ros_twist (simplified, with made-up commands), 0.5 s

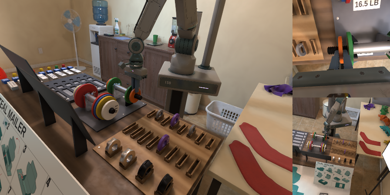R 314 -221 109, 0 1 -100, -45 -89 -1, 10. Base. Camera 1057 -20 471, -87 -16 -47, -22 97 7

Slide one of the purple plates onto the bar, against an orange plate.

twist: {linear: {x: 0.000, y: 0.001, z: 0.010}, angular: {x: 0.00, y: 0.00, z: 0.00}}
gripper: {position: 0.025}
cmd_vel: {linear: {x: 0.000, y: 0.000}, angular: {z: 0.000}}
